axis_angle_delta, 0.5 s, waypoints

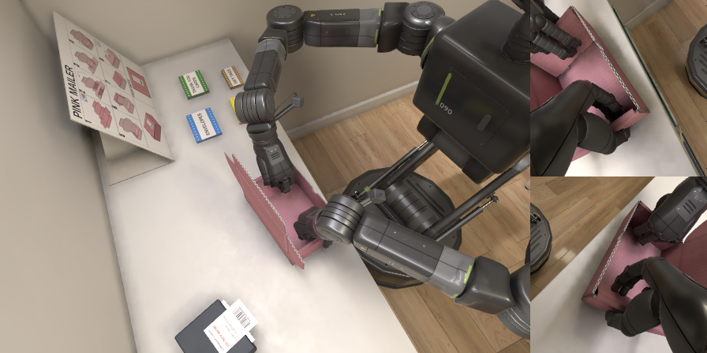R 507 -163 43, 0 -18 -98, 3 98 -18, 28, tips 15 26 124, 23 69 125, 7 71 124, -10 41 62, -22 39 57. L 506 33 18, 1 33 -94, 0 94 33, 5, tips 16 -35 124, 23 -55 124, 6 -55 123, -10 -43 56, -22 -42 51. Base. Camera 731 202 781, -23 -45 -86, -85 52 -5

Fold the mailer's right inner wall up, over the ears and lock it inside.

right position: 0.1 -0.6 -0.3; rotation: 0.98 0.02 0.18 15.8; gripper: 0.6; thumb: 0.1 1.4 -0.3; index: -0.1 -0.7 -0.1; middle: 0.0 -0.7 -0.1; ring: 0.0 0.0 -0.2; little: 0.0 0.1 -0.2
left position: -0.1 0.0 -0.3; rotation: 0.84 0.27 -0.47 0.8; gripper: 0.0; thumb: 0.2 -2.9 -1.2; index: -0.2 1.0 -0.4; middle: 0.0 0.7 -0.4; ring: 0.0 0.0 0.0; little: 0.1 0.1 0.0
base: 0.0 0.0 0.0
